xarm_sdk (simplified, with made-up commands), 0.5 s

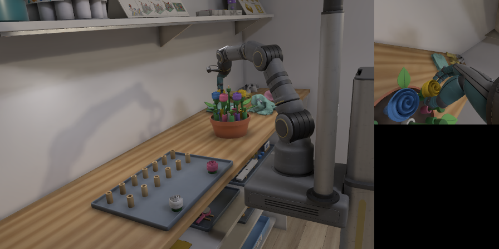R 496 -357 209, 1 1 -100, 51 -86 0, 43, tips 12 11 104, 20 66 105, 5 66 105. Base. Camera -167 1029 524, 51 -81 -30, -85 -51 -8
arm.set_servo_cartesian([496.0, -356.5, 208.7, -179.9, -0.8, 30.9])
arm.set_gripper_position(449)
arm.move_thumb(12.1, 11.0, 104.5)
arm.move_index(20.2, 66.2, 105.0)
arm.move_middle(5.3, 66.3, 105.2)
base.move(0.0, 0.0, 0.0)

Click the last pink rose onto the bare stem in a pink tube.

arm.set_servo_cartesian([495.8, -341.3, 260.9, -179.9, 0.0, 29.9])
arm.set_gripper_position(563)
arm.move_thumb(12.3, 6.2, 104.5)
arm.move_index(20.2, 72.4, 105.0)
arm.move_middle(5.4, 72.9, 105.2)
base.move(0.0, 0.1, 0.0)
